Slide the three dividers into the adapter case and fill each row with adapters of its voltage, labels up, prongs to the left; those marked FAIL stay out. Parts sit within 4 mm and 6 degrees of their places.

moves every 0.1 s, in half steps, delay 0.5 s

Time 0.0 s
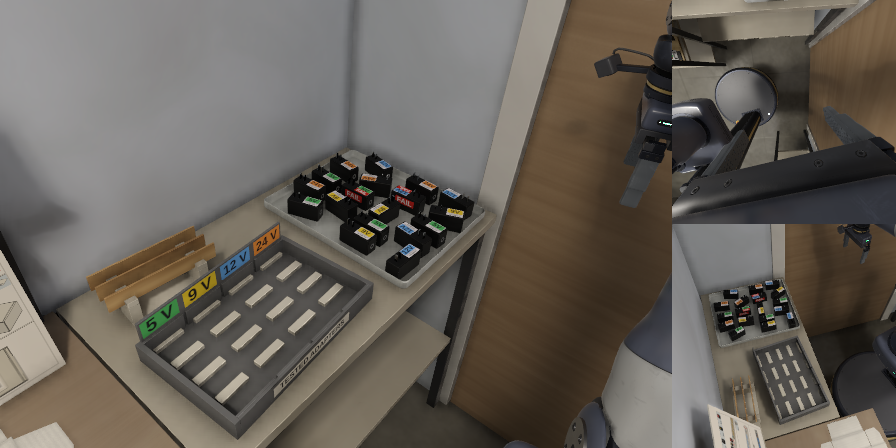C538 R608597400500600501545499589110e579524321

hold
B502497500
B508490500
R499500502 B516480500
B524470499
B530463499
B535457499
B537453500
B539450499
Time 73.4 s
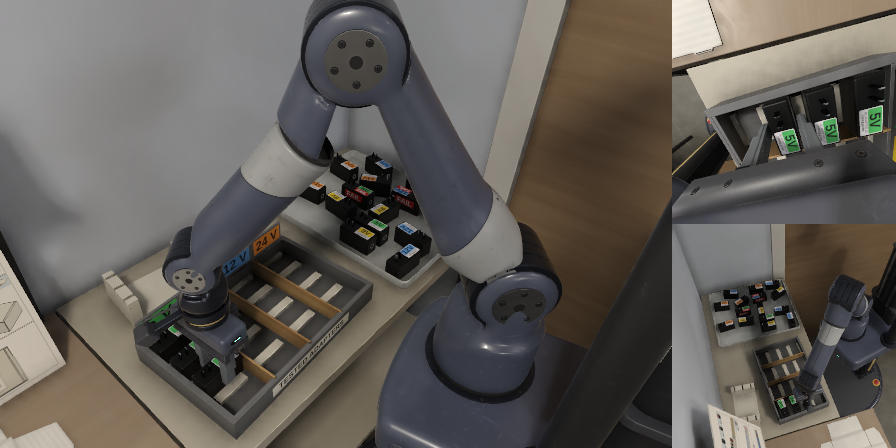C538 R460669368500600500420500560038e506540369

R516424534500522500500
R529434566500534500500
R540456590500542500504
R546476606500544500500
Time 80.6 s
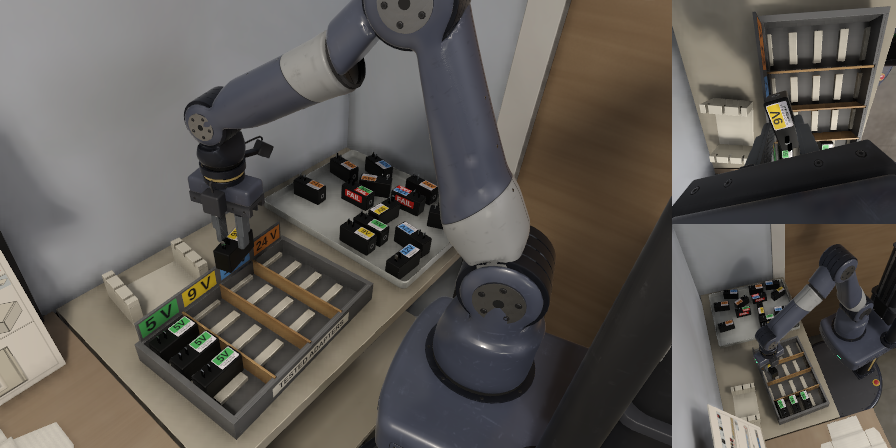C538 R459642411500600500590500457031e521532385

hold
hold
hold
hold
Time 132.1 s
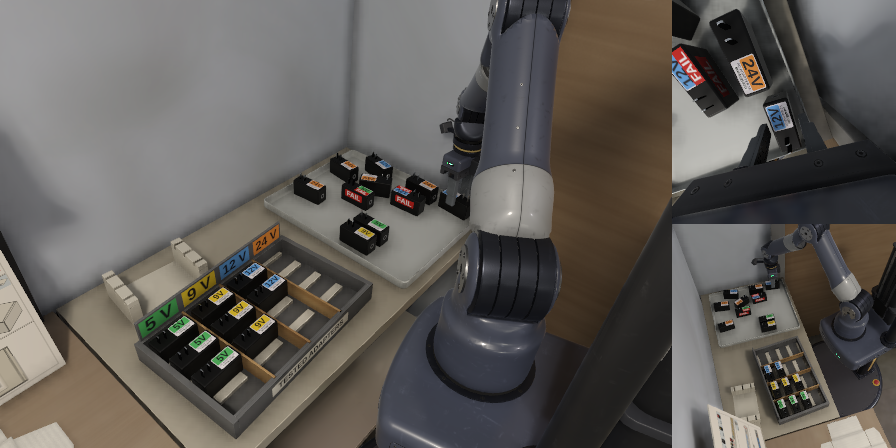C538 R576669489500600500574500567042e568548432

hold
hold
hold
hold
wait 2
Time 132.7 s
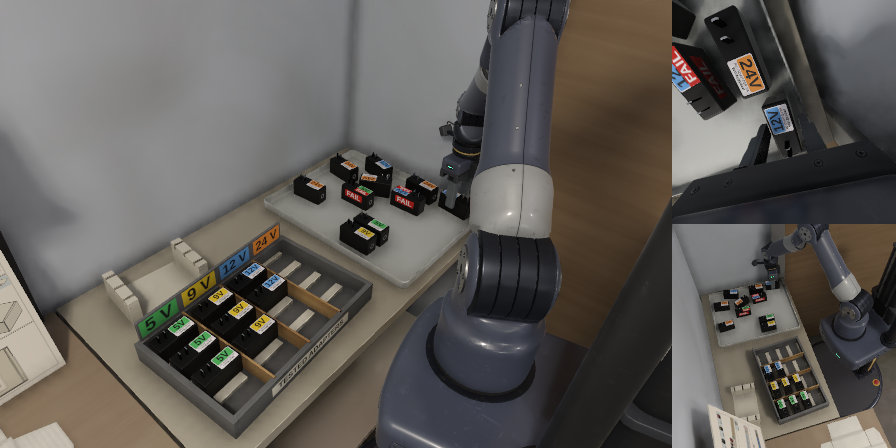C538 R576671489500600500574500567042e568549433

hold
hold
R499478497
R499456497
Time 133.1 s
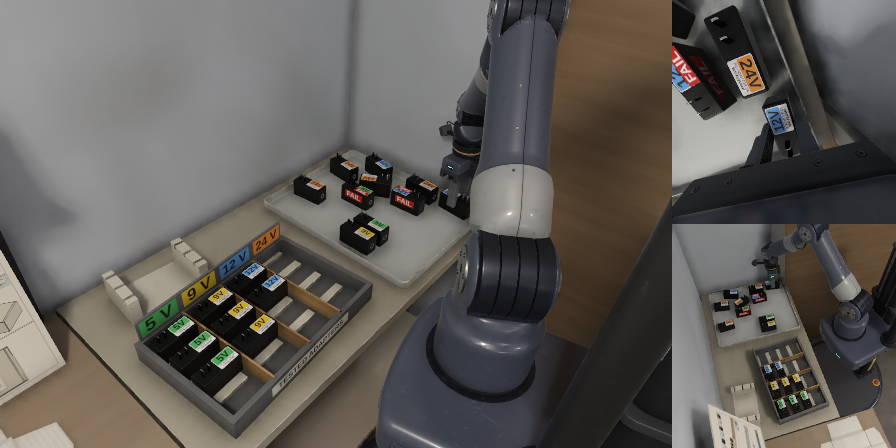C538 R576671489500600500574500567031e568549433

R499426497
R494408494500504500500
R474402474500518500500
R449416451500530500500
R428442430500536500500
R417468421500536500500
R413488416500536500500
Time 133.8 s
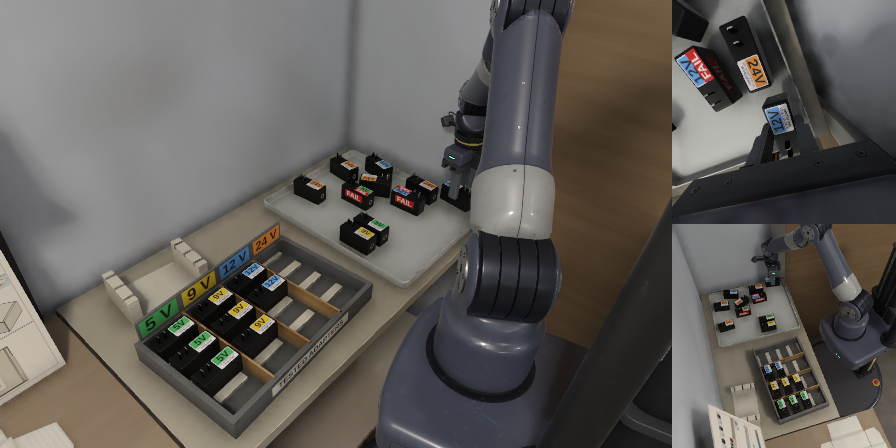C538 R576662488500600500574500567031e568545428

R410498414499536502500
R412500415499536502500
R412500415500536500500
R410500414500536500500
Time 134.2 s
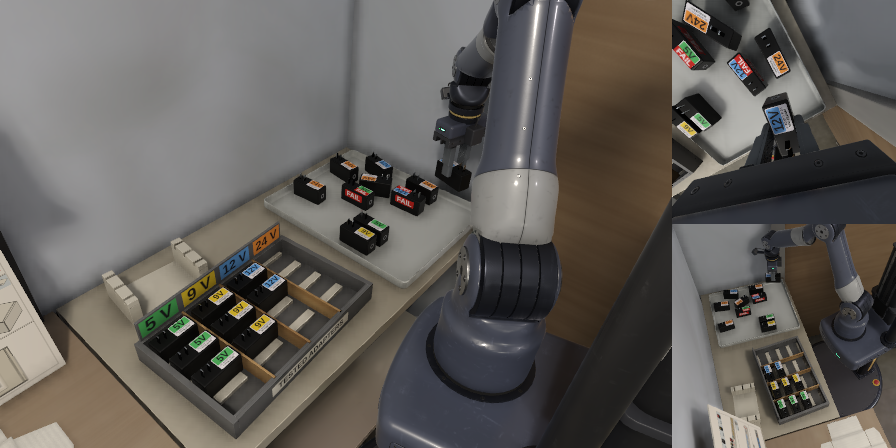C538 R566645479500600500586500552031e562534413

R410500414499538502500
R410500414499538502500
R412500415499536502500
R409500416499536502500
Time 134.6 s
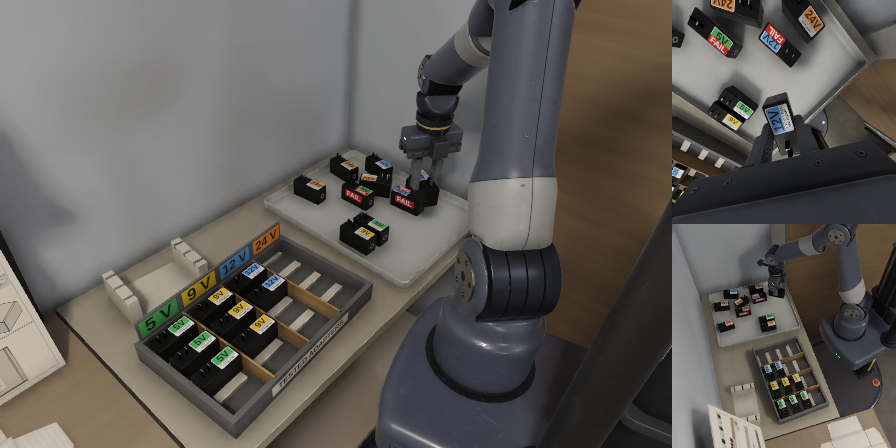C538 R547643461500600500596500527031e556528399

R409500416500536500500
R410500414500538500500
R410500414499536502500
R409504416501536503500
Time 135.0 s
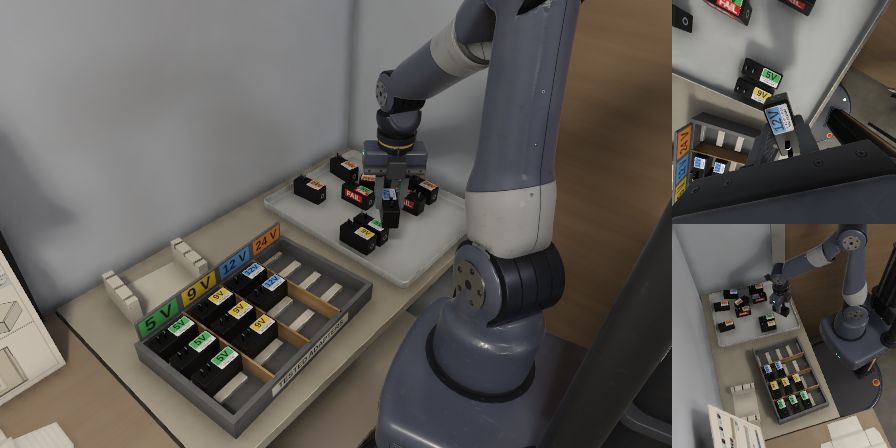C538 R528643443501600500600499499031e551525388

R411510417501536503500
R421526426499534502500
R434540439499530502500
R459546464499520502500
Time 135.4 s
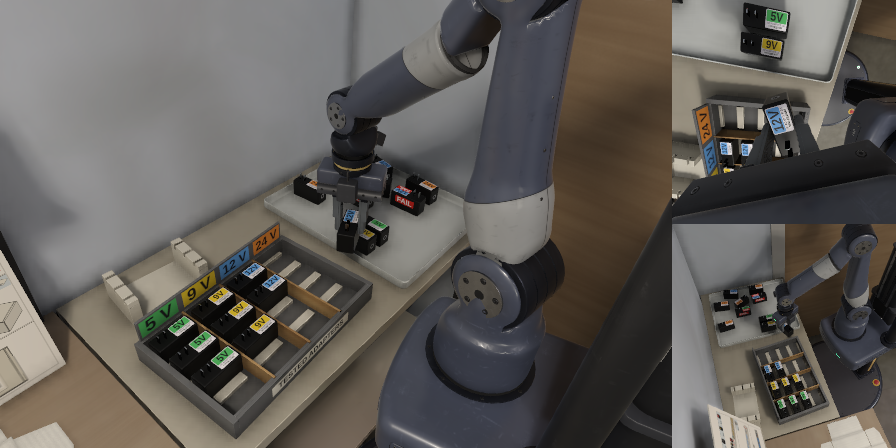C538 R509643424501600500596499472031e548524381

R483542489
R497526501499502502500
hold
hold
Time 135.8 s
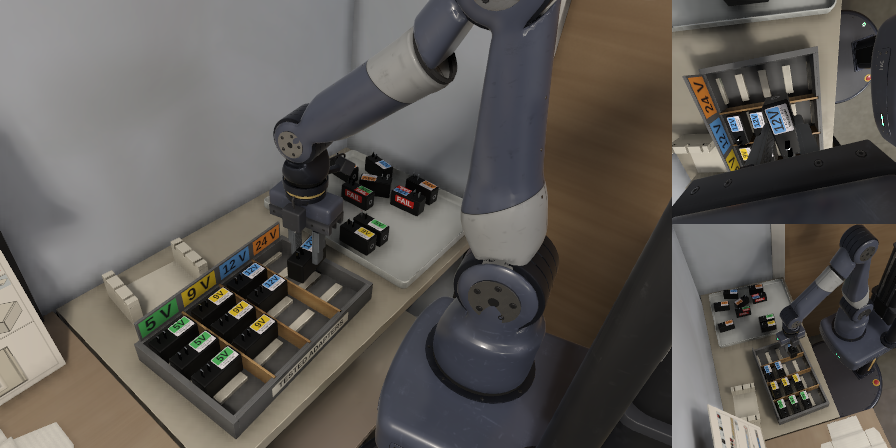C538 R491646407501600501585500448031e541525379

R500500500
hold
hold
hold
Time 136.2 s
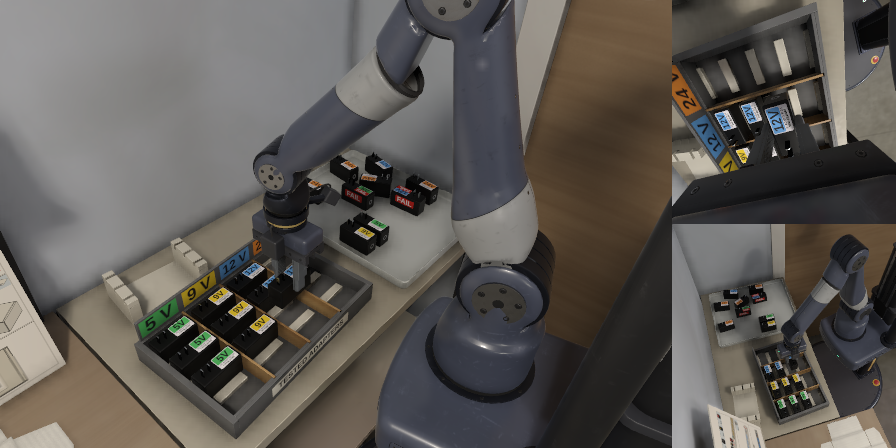C538 R485654403500600500580500440031e532528382

hold
hold
hold
R503500502
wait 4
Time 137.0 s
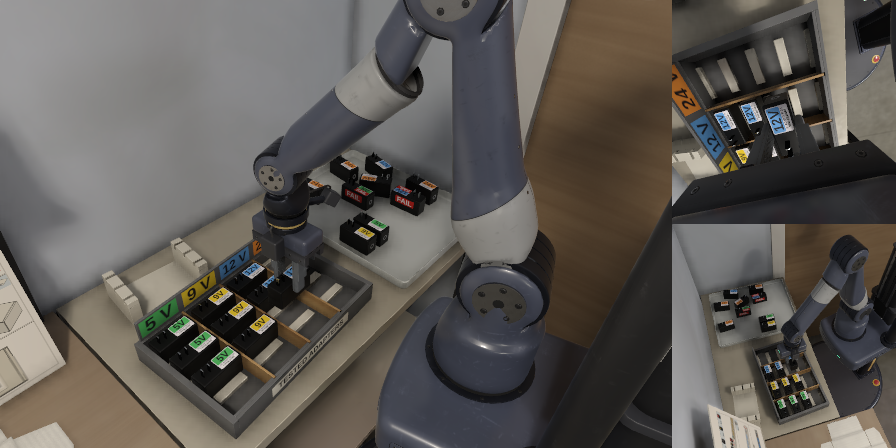C538 R485654402500600500580500440031e531528382

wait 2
R500512500
R497528501
R497540501
R500542500
R501542498
R501540498
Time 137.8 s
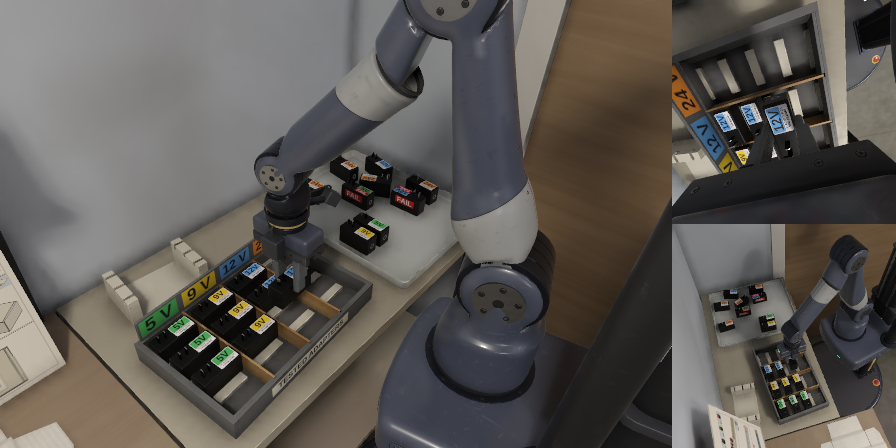C538 R486654403500600500580500440031e531528382

R502532501
R502520501
R502510501
hold
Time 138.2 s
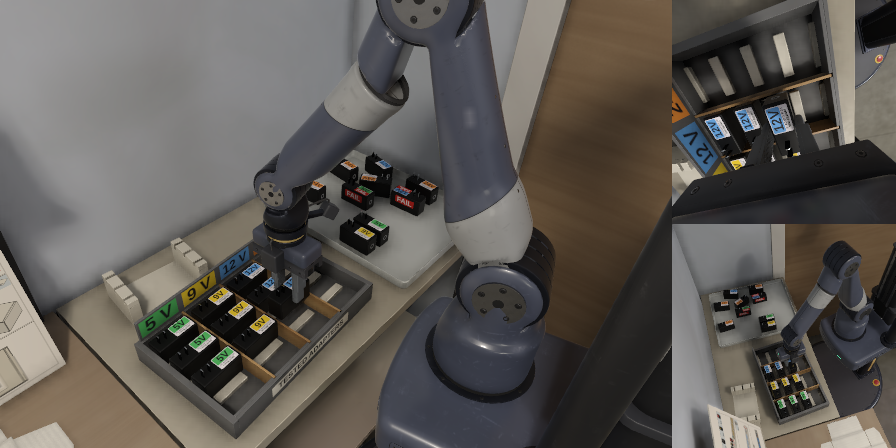C538 R485662403500600500580500440031e525531385

hold
R500498500500500500500
hold
hold
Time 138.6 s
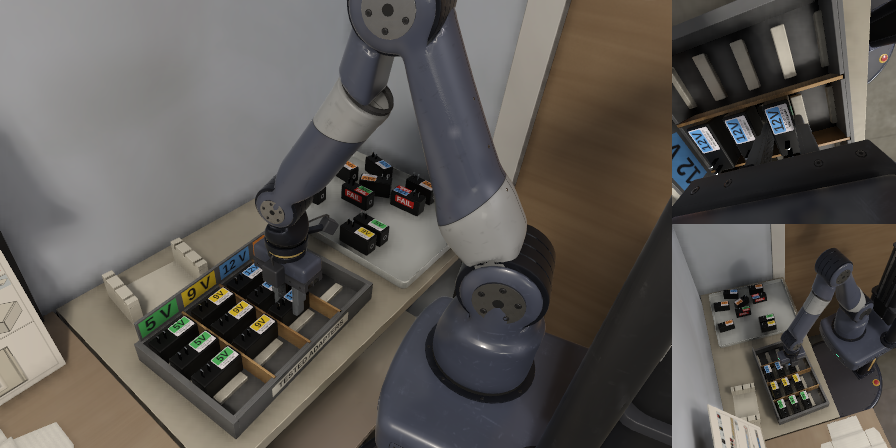C538 R485669403500600500580500440031e519534387

hold
R502500501500500500510
R502500501500500500507
hold
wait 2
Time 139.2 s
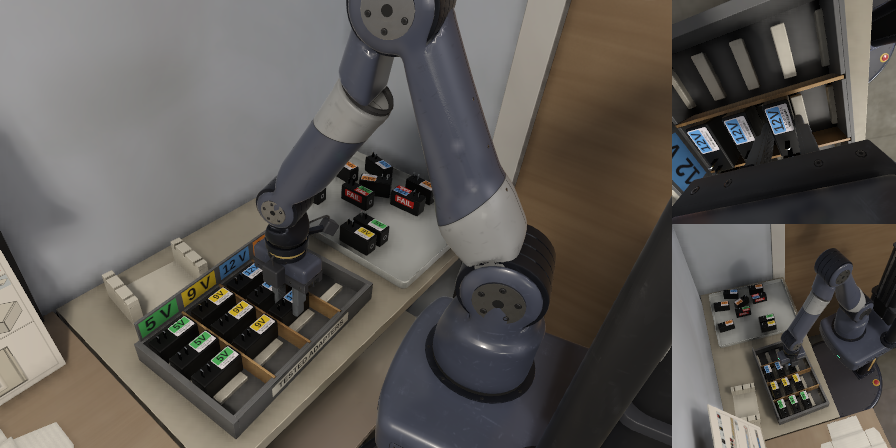C538 R485669403499600500580500440031e519534388

R503486499
R503466499
R505442508501496498500
R509422523501488498500
R523424553500480500500
R535444586498474499504
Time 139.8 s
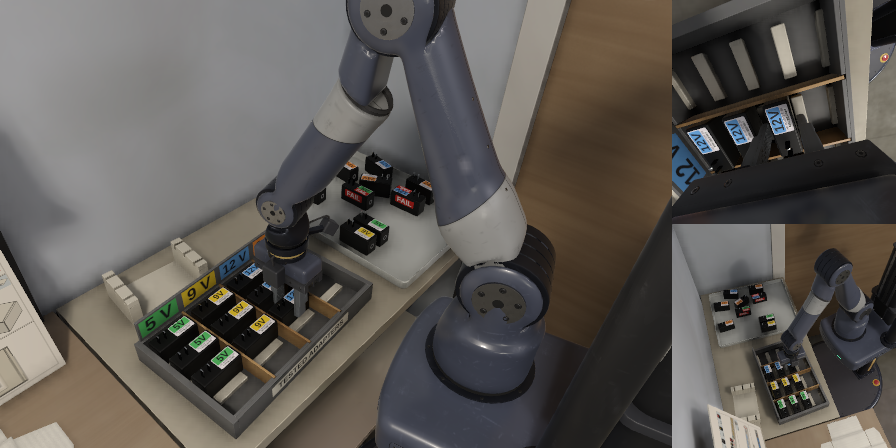C538 R485669403499600500580500440038e519534388

R541468607498470499500
R544488613500468500500
R546498615500468500500
R547500616500468500500
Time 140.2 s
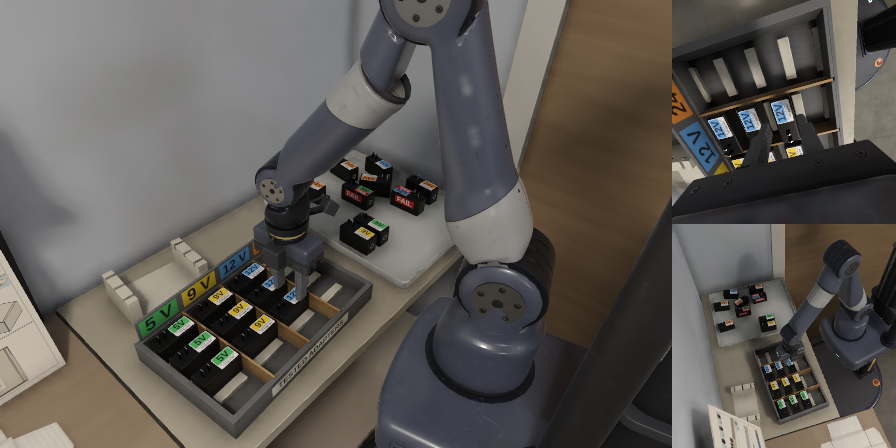C538 R486658405500600500583500444038e529529384

R547502616501468498500
R546502617501468498500
R544502616500468500500
R546502617502468501500
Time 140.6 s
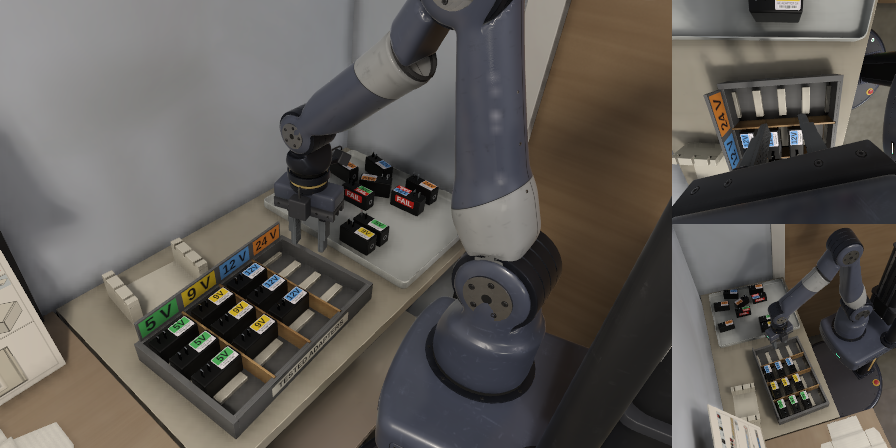C538 R494650426500600500593500463042e536528389

R547502616503470499500
R546500615501470498500
R544500613500468500500
R544500616500468500500
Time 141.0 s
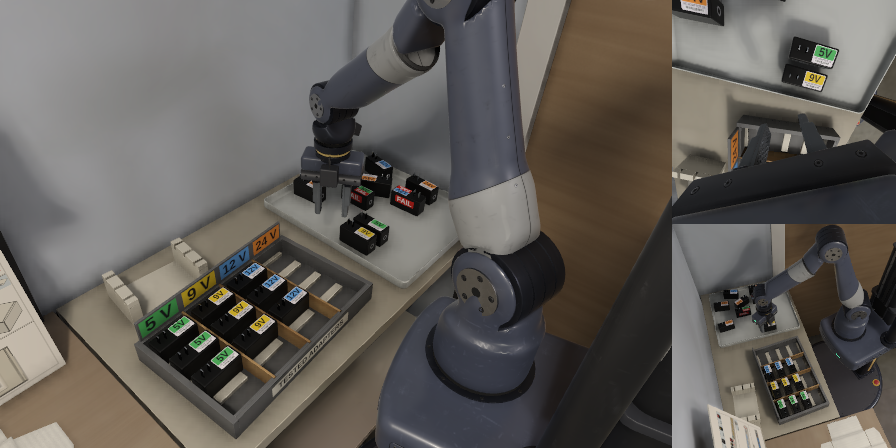C538 R504650450500600499599500485042e538531401

R546500615503468499500
R546500615503468499500
R545504612500470500500
R543508611500470500500
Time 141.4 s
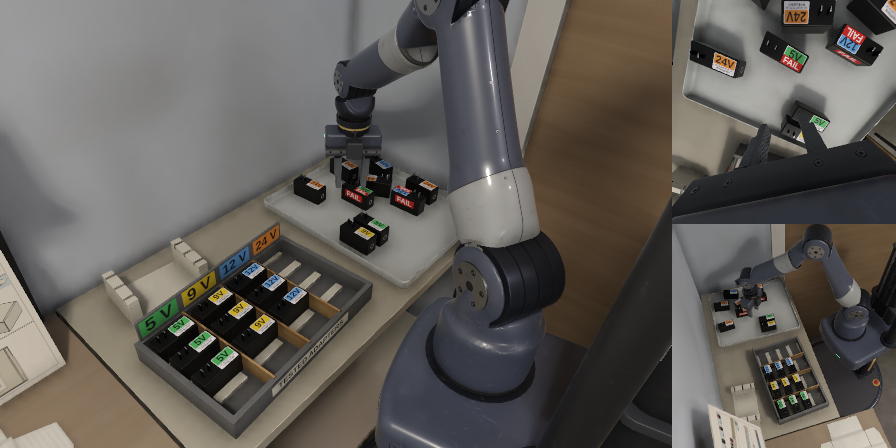C538 R514650475500600499600500509042e540538415

R540520601502470501500
R533534585502474501500
R521542556503482499500
R510544525503490499500
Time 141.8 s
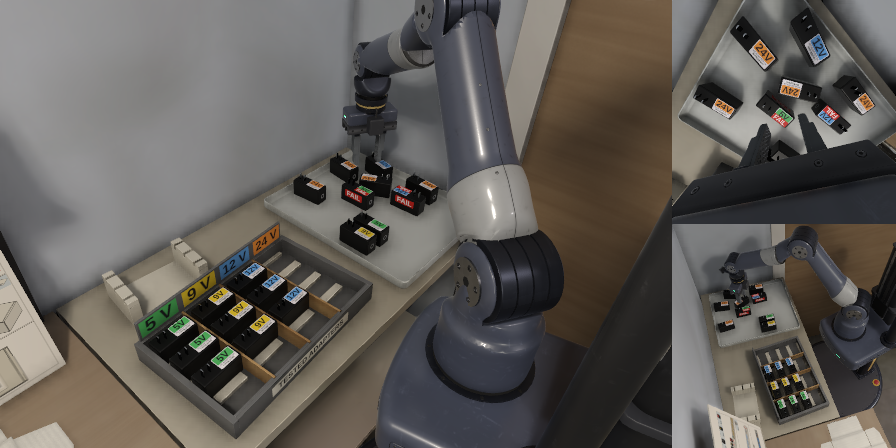C538 R524650501500600500595500533042e543548430

R501530506
R500512500500498500500
hold
hold
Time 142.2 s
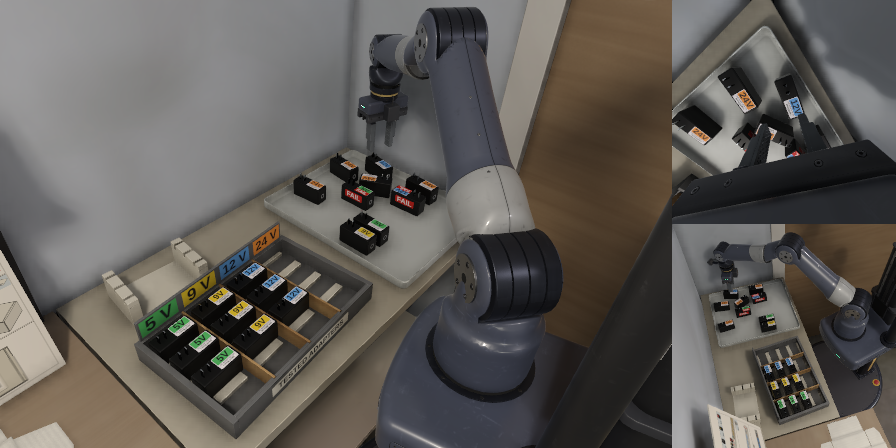C538 R532654522500600499585501552042e546565445

hold
hold
hold
R500496496
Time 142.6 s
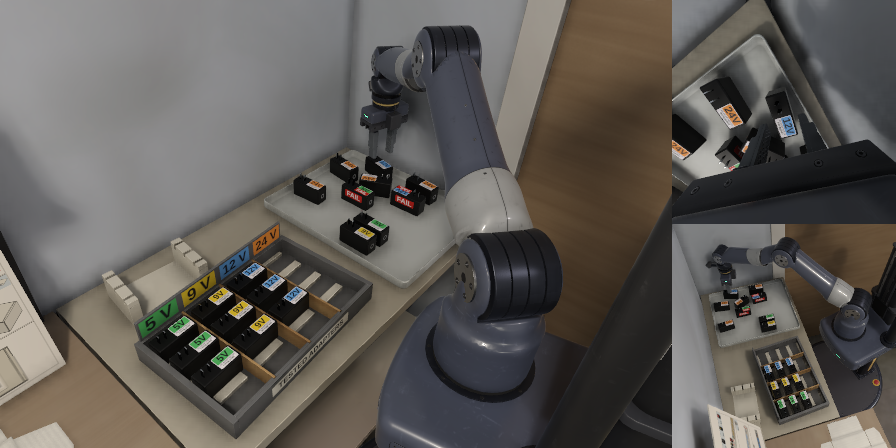C538 R534661526500600500583500556042e546571449

hold
hold
hold
hold
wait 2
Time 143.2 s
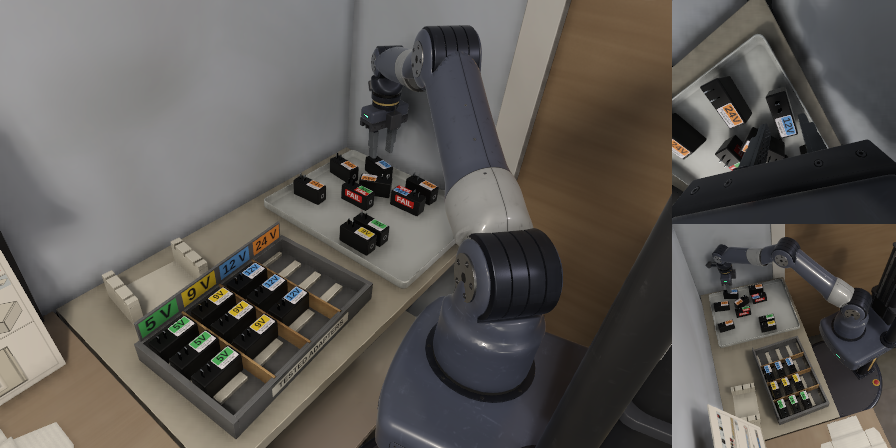C538 R534661526500600500583500556042e546571449

R498516499
R497534501
R498538499500502500500
R499528497
R499512497
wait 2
R501498498500500500480
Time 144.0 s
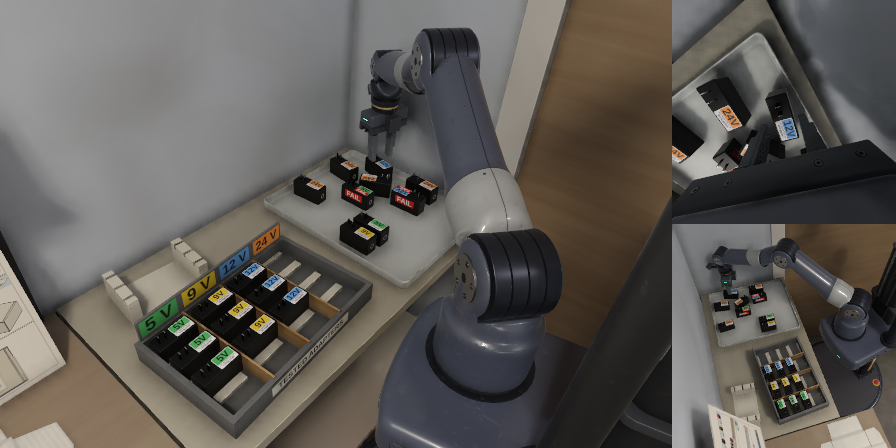C538 R533664526500600500583500556042e546573449

R501500498
hold
hold
hold
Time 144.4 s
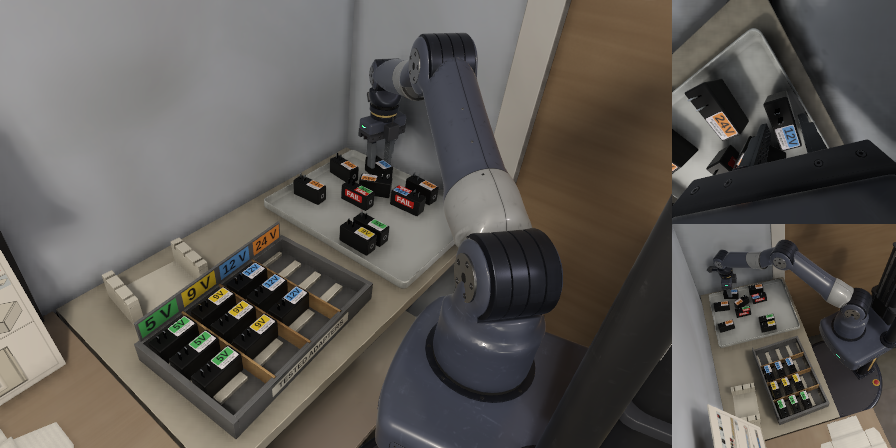C538 R533668526500600500583500556042e546574450

hold
hold
hold
hold
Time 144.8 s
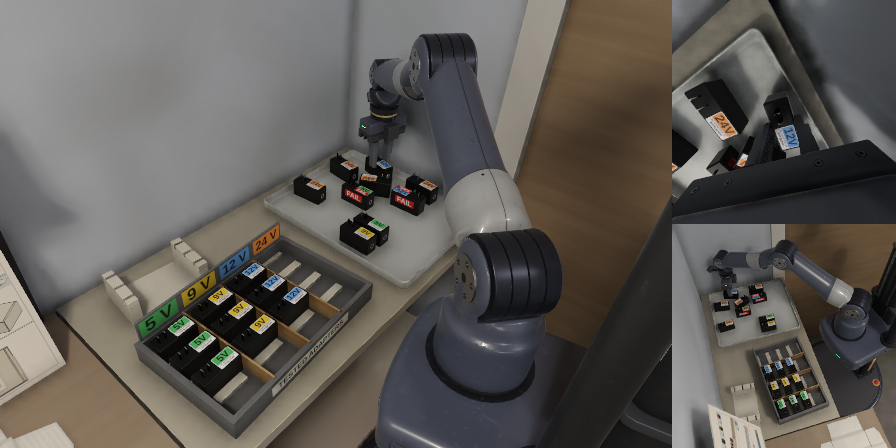C538 R533668526500600500583500556031e546574450

R501480498
R501456498
R499426497502498501500
R498408492500494500500
R491402466500480500500
R482412436500464500500
R474438407500454500500
R471466389500452500500
R469486381500454500500
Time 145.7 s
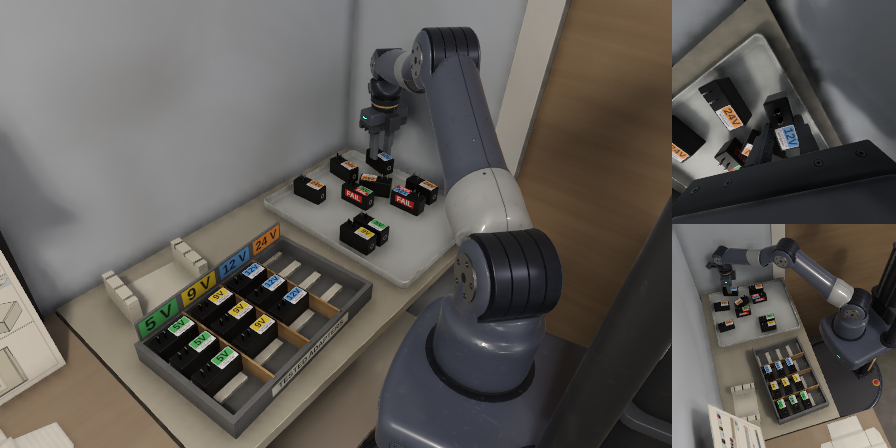C538 R533660526500600500583500556031e546570448

R468494382498454499500
R468498382498454499500
R467500381499454502500
R468500380499454502500
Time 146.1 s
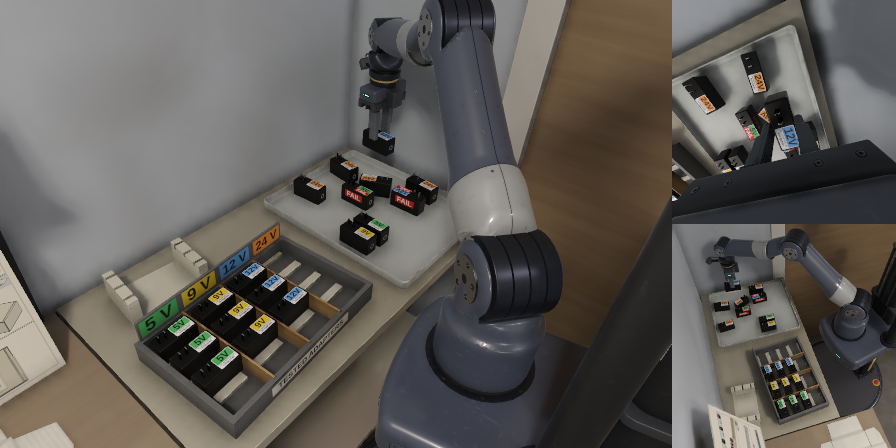C538 R529643514500600500568500574031e545554436

R468498380498454499500
R468498382498454499500
R469498385497454501500
R470498384499454502500
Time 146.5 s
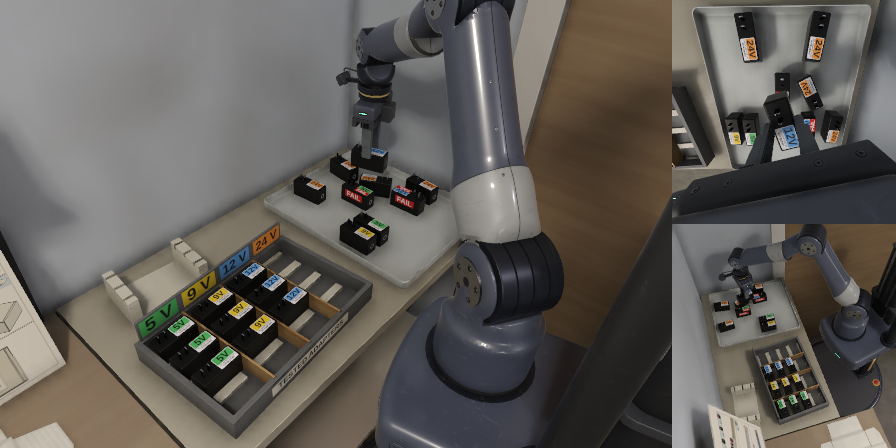C538 R522641489500600500538499592031e544539419

R468500382499454502500
R467500384500454500500
R467498381498454499500
R468498382497454501500
